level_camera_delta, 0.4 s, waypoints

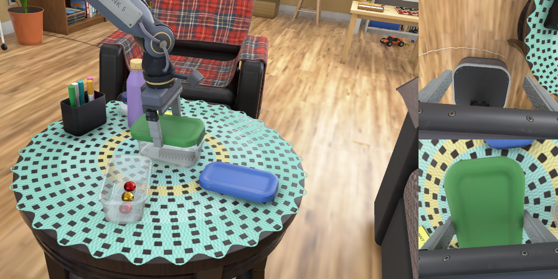R -64 442 801, 14 99 10, -32 14 -94, 97. L -552 242 872, 0 100 0, 94 0 -35, 110. Camera 522, 4 50 86, 100 -7 0

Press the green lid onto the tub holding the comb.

R511501501500500501489 L500500500500500500500
